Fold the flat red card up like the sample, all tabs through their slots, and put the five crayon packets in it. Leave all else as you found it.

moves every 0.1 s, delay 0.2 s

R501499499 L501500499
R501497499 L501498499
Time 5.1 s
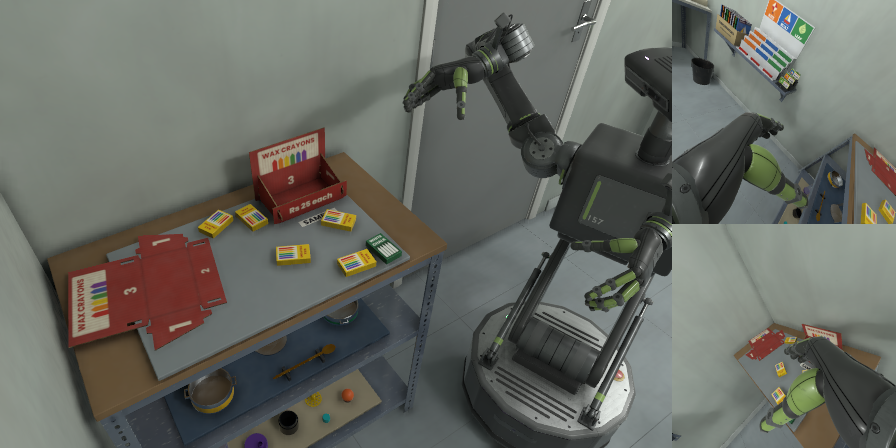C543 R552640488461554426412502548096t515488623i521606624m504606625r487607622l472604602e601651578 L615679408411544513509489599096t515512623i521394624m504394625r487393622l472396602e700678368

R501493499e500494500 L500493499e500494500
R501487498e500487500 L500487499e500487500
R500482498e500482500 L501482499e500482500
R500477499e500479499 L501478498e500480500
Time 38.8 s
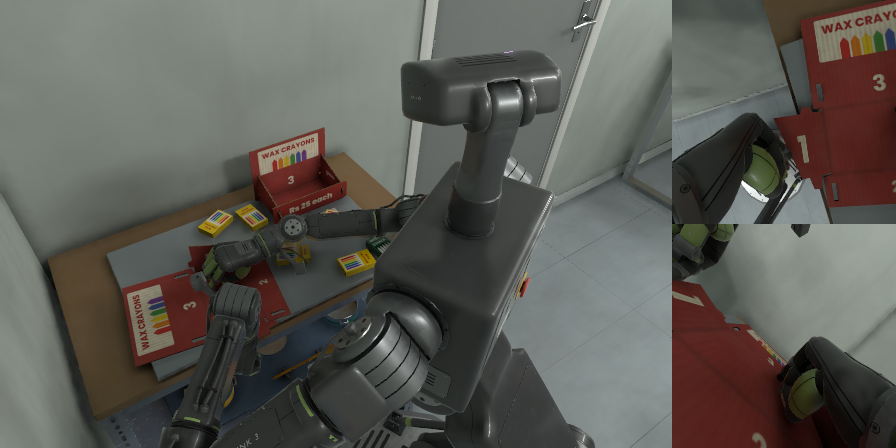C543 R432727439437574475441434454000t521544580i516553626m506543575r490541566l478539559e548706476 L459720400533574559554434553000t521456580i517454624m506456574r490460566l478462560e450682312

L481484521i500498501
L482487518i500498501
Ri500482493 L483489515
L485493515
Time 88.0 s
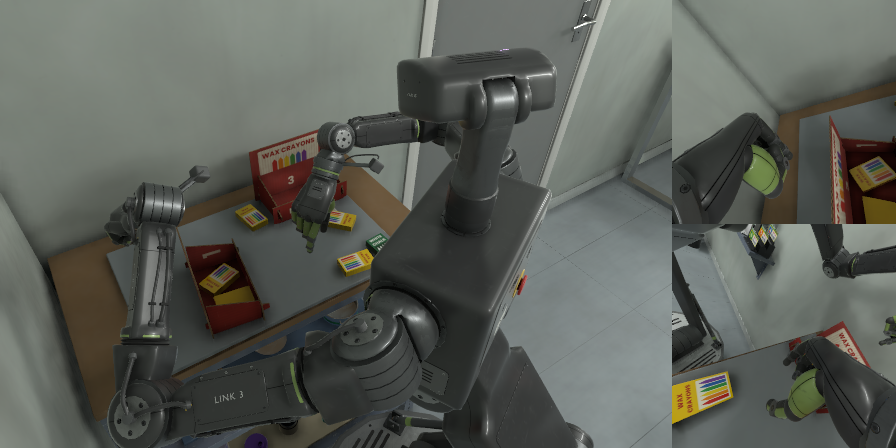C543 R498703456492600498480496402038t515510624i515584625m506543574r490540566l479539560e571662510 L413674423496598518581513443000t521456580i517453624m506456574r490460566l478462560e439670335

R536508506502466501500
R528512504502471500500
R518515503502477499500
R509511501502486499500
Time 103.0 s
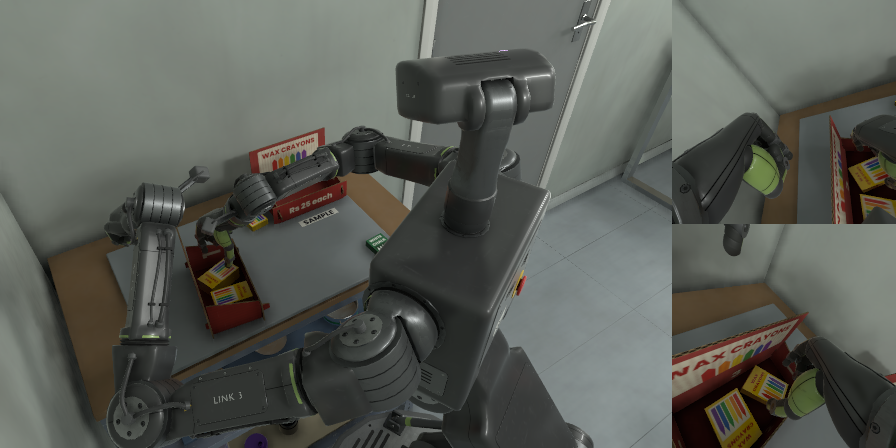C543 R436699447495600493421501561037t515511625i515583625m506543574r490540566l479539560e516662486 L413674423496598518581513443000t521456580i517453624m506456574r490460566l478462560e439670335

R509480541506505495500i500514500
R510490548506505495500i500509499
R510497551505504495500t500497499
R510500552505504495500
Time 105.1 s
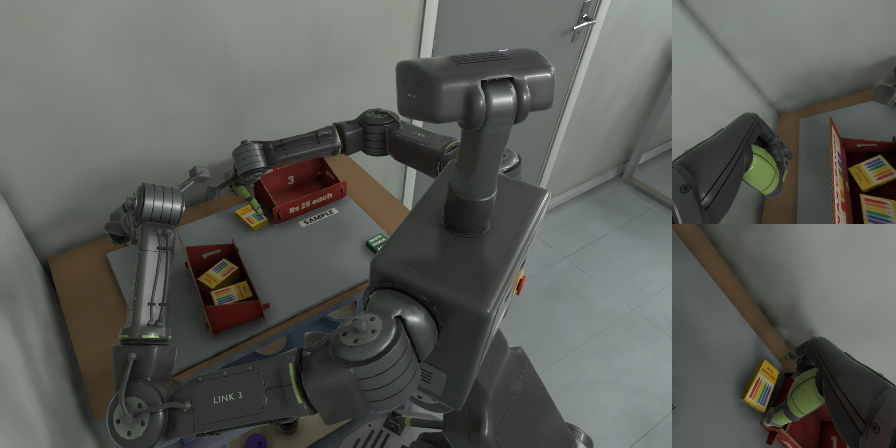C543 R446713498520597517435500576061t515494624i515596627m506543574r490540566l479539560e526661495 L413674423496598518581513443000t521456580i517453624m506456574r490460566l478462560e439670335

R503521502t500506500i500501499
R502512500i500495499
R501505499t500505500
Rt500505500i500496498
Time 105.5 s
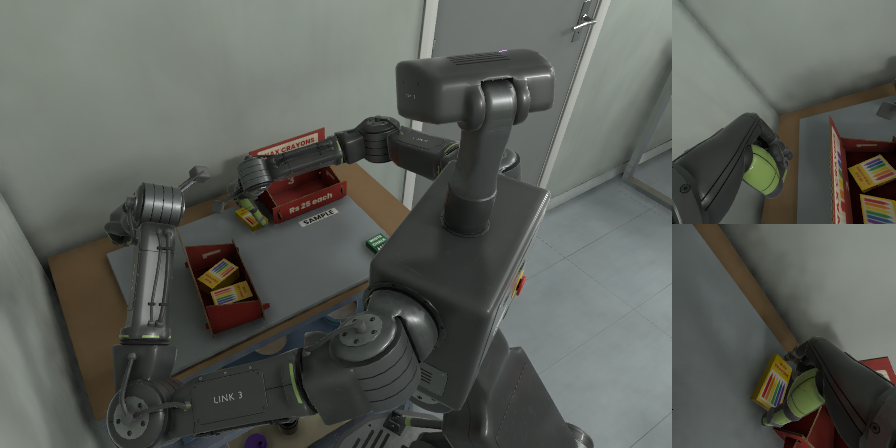C543 R447723499520597517434500575056t515497624i515594627m506543574r490540566l479539560e527665495 L413674423496598518581513443000t521456580i517453624m506456574r490460566l478462560e439670335

Rt500505501i500505500
R501499500t500508501i500500502m500500498r500500498l500501498
Rt501511501i501492502m500500497r500500497l501500497
Rt501510500m500500497r500500497l501500497
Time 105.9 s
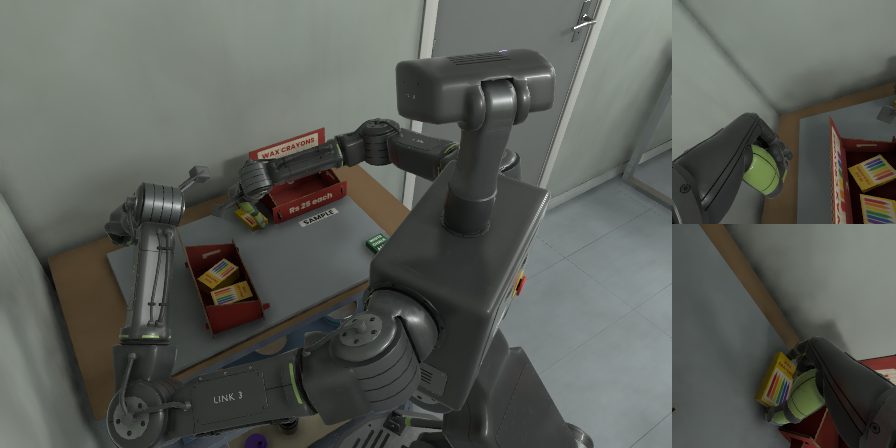C543 R447724499520597517434500575052t515502625i515596626m506543573r490540566l479539559e527665495 L413674423496598518581513443000t521456580i517453624m506456574r490460566l478462560e439670335

Rm500500497r500500497l501500497
R501498500t501511500m500500497r500500497
R501491500500498500500m500500497r500500497l500500498
R501481499500495500500i499492501m500500497r500500497l500500498
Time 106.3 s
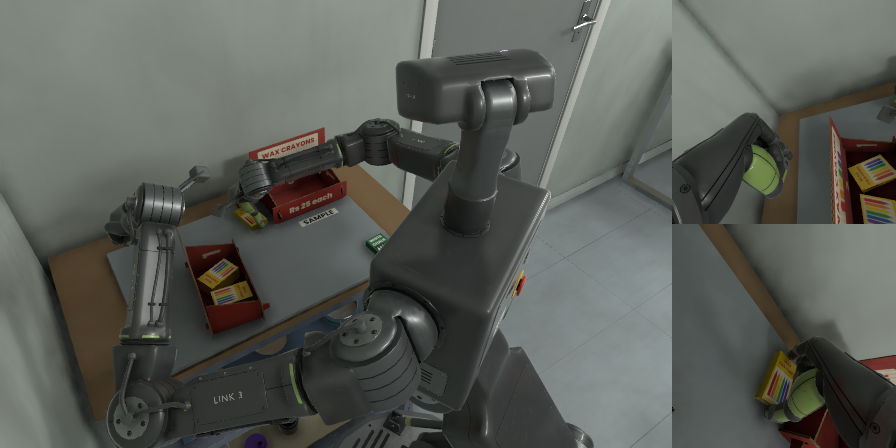C543 R447724499520597517434500575051t515503625i516594627m506543570r490540562l479539556e527665495 L413674423496598518581513443000t521456580i517453624m506456574r490460566l478462560e439670335

R502469499500487500500
R502460498500479501500m500500497r500501497l500501498
R502458494500472501500e518476516
R501461488501468500500
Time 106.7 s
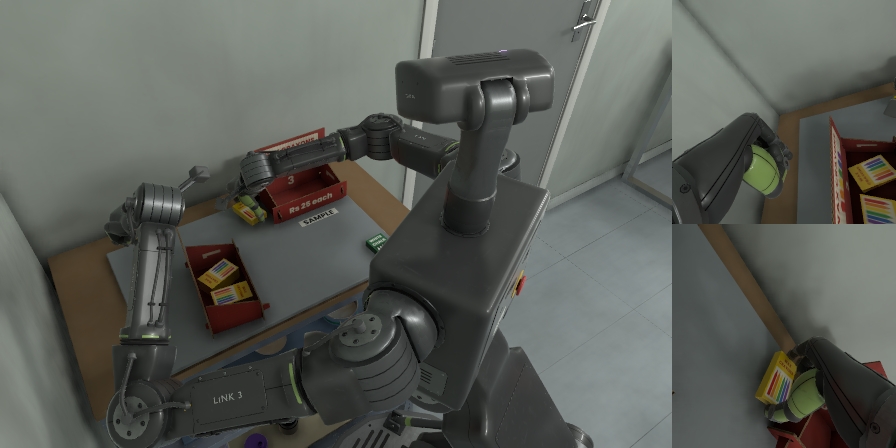C543 R447712499516597520421500561050t515503625i514594626m506543566r490540558l479540553e532660499 L413674423496598518581513443000t521456580i517453624m506456574r490460566l478462560e439670335

R499470478501467500500t500510500i501491501m500501498r500501499l500501499
R496480468500466500500
R494489462500466500500
R494495459500466500500r499501499l500501499
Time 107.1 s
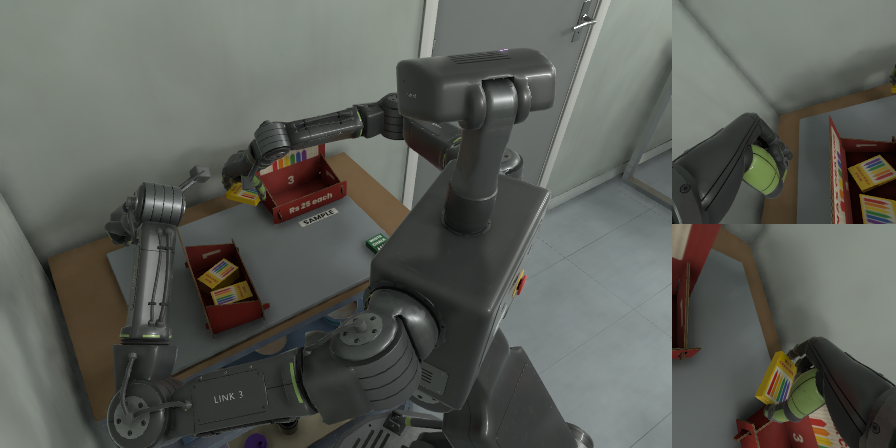C543 R446700490504596526401500516051t515503624i515594626m506544563r490541557l478541552e538653504 L414674423496598518581513443000t521456580i517453624m506456574r490460566l478462560e439670335

R495498458500466500500
R494498458500467500500
R494499458500467500500e488499494
R494499459500466500500
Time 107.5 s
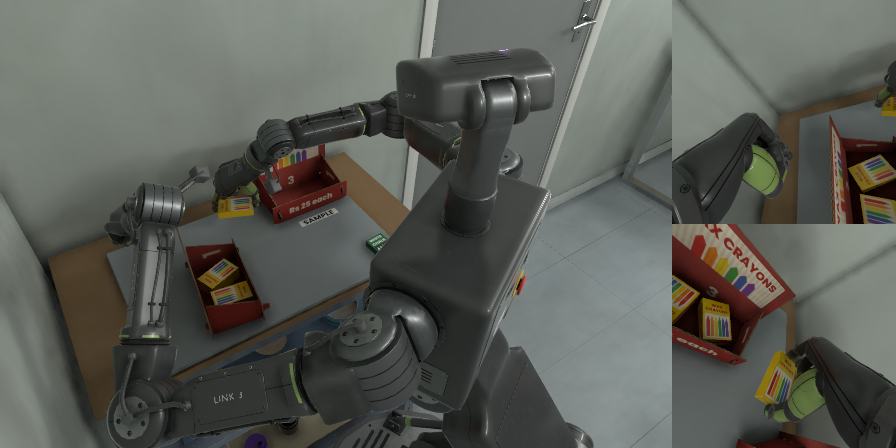C543 R442698472491596525406500465051t515504624i515594626m506544563r490542556l478542551e536654503 L413674423496598518581513443000t521456580i517453624m506456574r490460566l478462560e439670335

R494500460500466500500
R494504461500467500500
R494513466500468500500
R496522472500471500500
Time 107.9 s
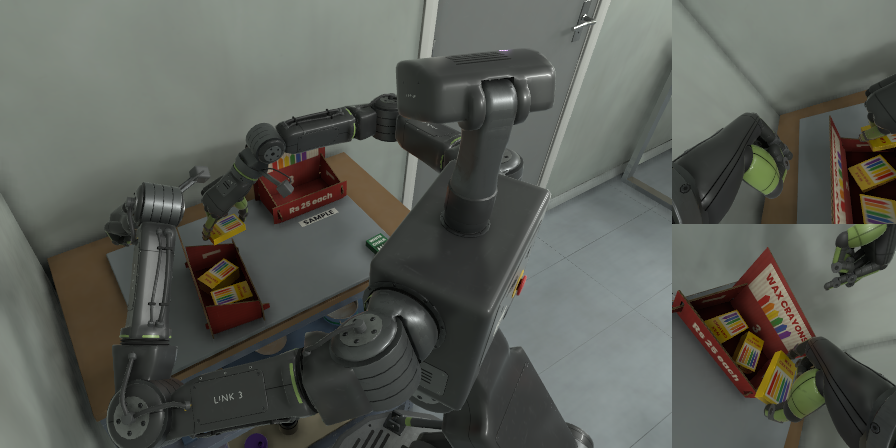C543 R439699456482597518431501428051t515504624i515594626m506544563r490542556l478542551e529655498 L413674423496598518581513443000t521456580i517453624m506456574r490460566l478462560e439670335

R498528483499480501500
R499529492499488501500
R501523498
R502514500t499507501i500494501r500501500
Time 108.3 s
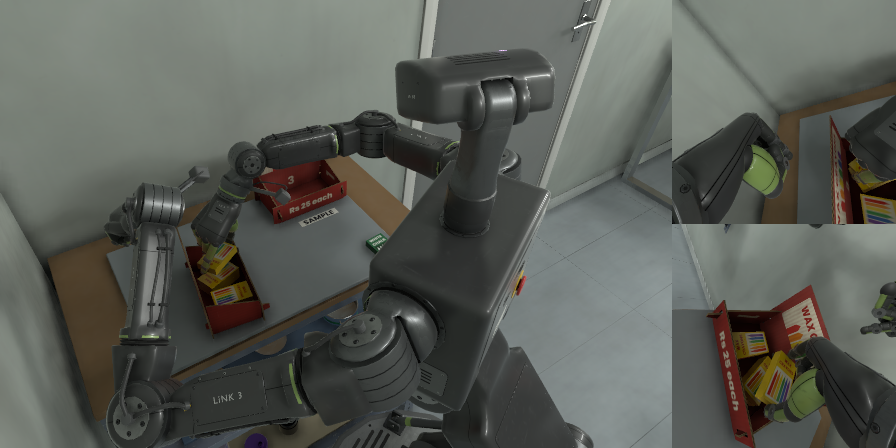C543 R436709445476597510461500408051t515504624i515594626m506544563r490542556l478542551e523663492 L413674423496598518581513443000t521456580i517453624m506456574r490460566l478462560e439670335

R502506500501500500500t500502500i500498500
R501502500t500499500i500501500r500499500
Rt501497500i500503500r500499500
Ri500503500
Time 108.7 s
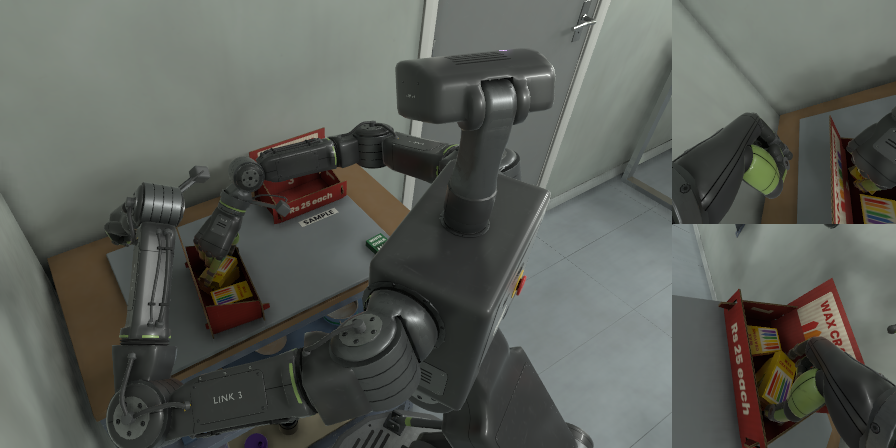C543 R437715445476597509464500407052t515503625i515595626m506544563r490542556l478542551e523666492 L413674423496598518581513443000t521456580i517453624m506456574r490460566l478462560e439670335

Rt500498500
Rt500495500m500499502r500500502l500499501
Ri500498500m500499506r500501504l500498504
Rt500497500i500499500r500499504l501497504
Rm500500506r500499503l501499505
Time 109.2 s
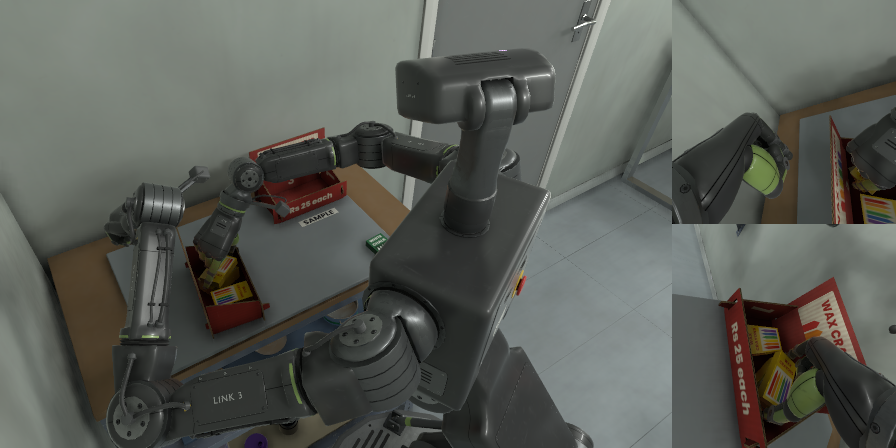C543 R436716445476597510464500407059t515497625i515598626m506544564r490541557l478541551e523666492 L413674423496598518581513443000t521456580i517453624m506456574r490460566l478462560e439670335

Rm500500504r500500502
Rm500500504r500500502l500500503
Rr500500502
R502497500m500500502r500500502l500500502
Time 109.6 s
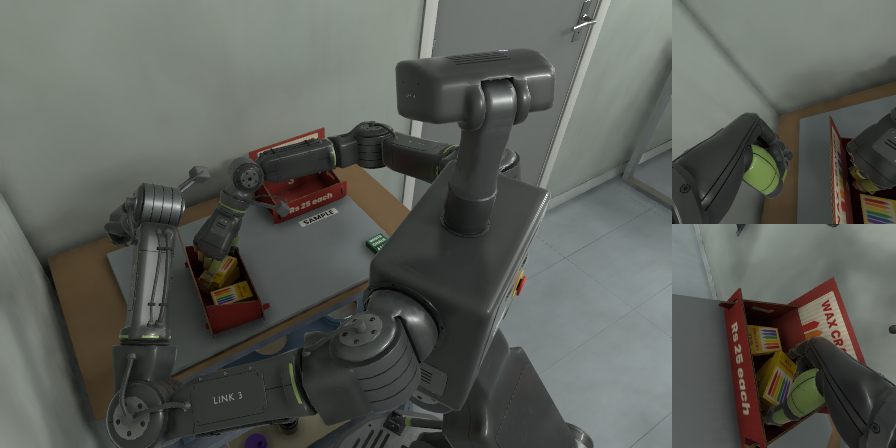C543 R436715445476597510464500407060t515495625i515597626m506543571r490541561l478540557e523666492 L413674423496598518581513443000t521456580i517453624m506456574r490460566l478462560e439670335

R502490499i500501500r500500502e500493502
R504482499r500500502l501500501e501489504
R511471499r500500502e505486508
R520463499e512484513
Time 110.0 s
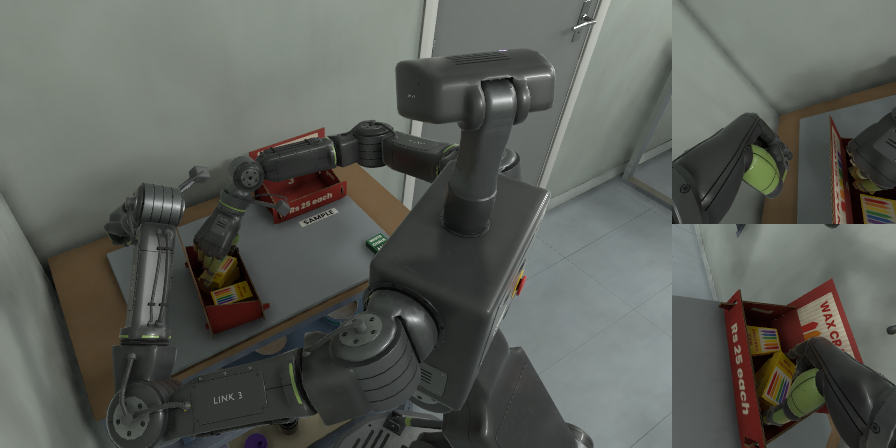C543 R437713445476597510464500407060t515495625i515598626m506543574r490541564l478539559e523663493 L413674423496598518581513443000t521456580i517453624m506456574r490460566l478462560e439670335

R532464498r500499501e518482517
R541469497
R546474496
R547477496
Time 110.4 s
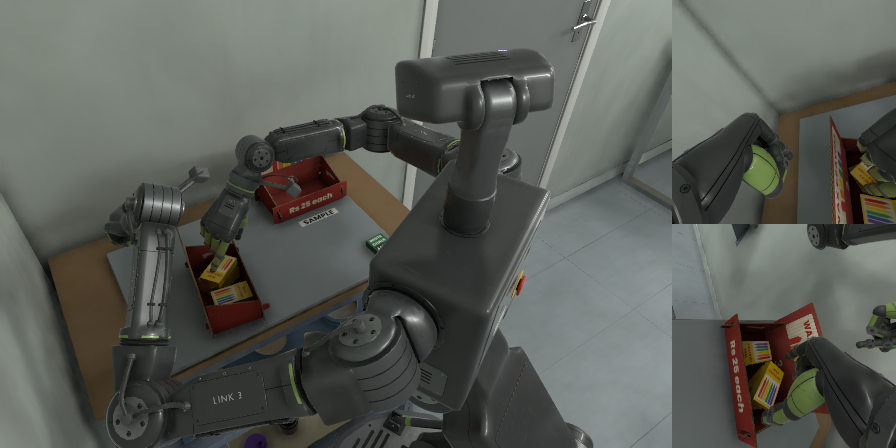C543 R447698444476597510464500407060t515495625i515598626m506543574r490540566l479539559e531655500 L413674423496598518581513443000t521456580i517453624m506456574r490460566l478462560e439670335

R542481496
R533485497
R519491498
R508496499
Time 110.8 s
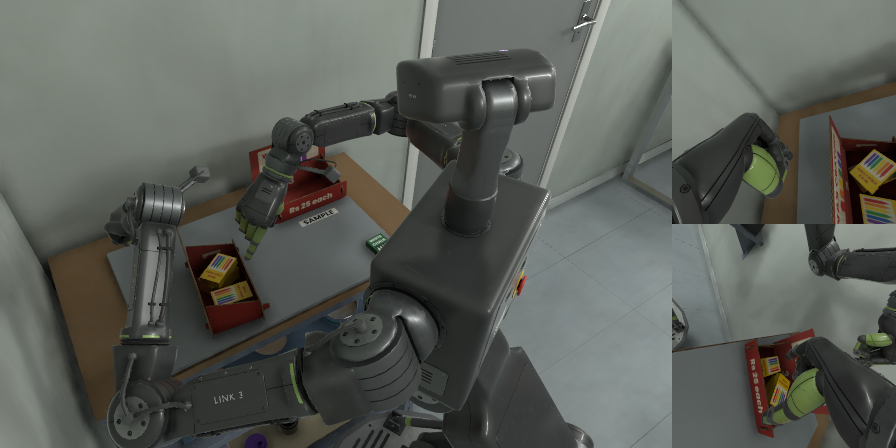C543 R467688442475596510464500407060t515495625i515598626m506543574r490540566l479539559e543652506 L414674423496598518581513443000t521456580i517453624m506456574r490460566l478462560e439670335

hold
R501499499
hold
hold
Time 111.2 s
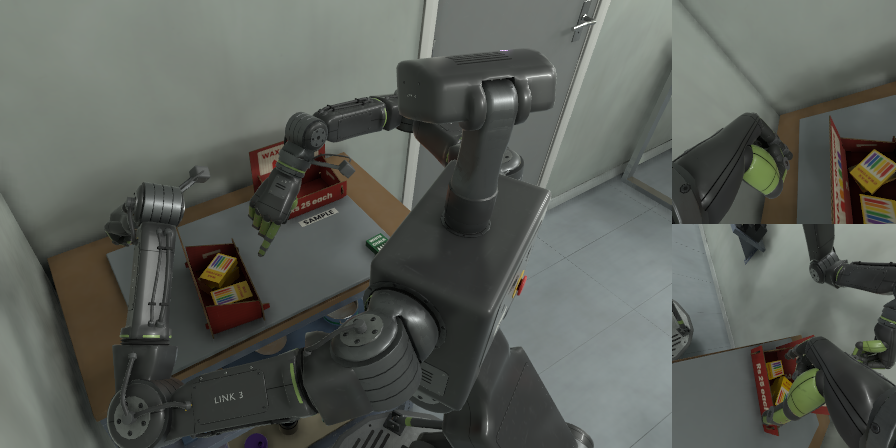C543 R469688442476597509464500407060t515495625i515598626m506543574r490540566l479539559e544651507 L413674423496598518581513443000t521456580i517453624m506456574r490460566l478462560e439670335

hold
hold
hold
hold
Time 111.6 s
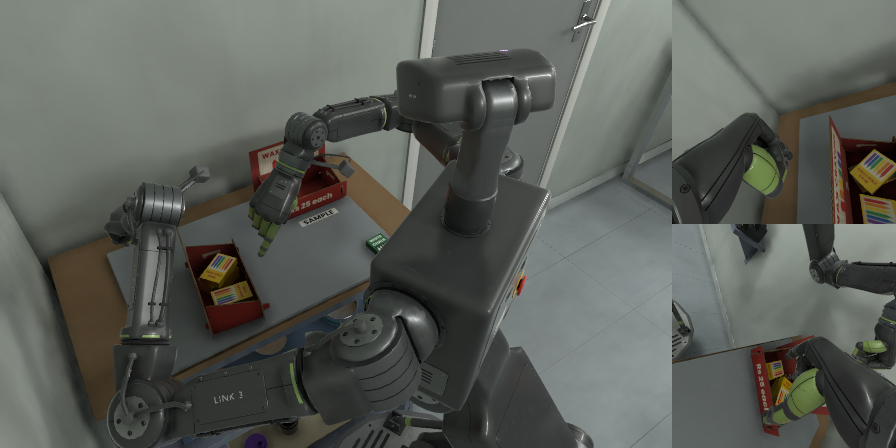C543 R469687442476597509464500407060t515495625i515598626m506543574r490540566l479539559e544651507 L414674423496598518581513443000t521456580i517453624m506456574r490460566l478462560e439670335

R501499499
hold
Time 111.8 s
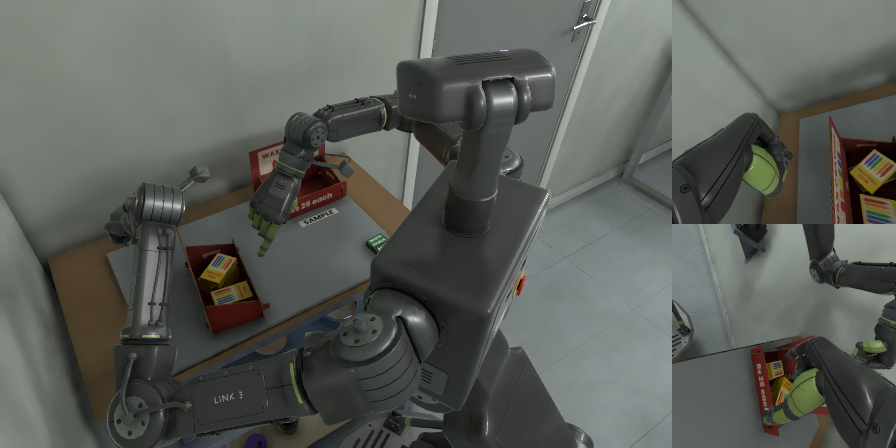C543 R469687442476597509464500407060t515495625i515598626m506543574r490540566l479539559e544651507 L413674423496598518581513443000t521456580i517453624m506456574r490460566l478462560e439670335

hold
hold
hold
hold
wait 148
done
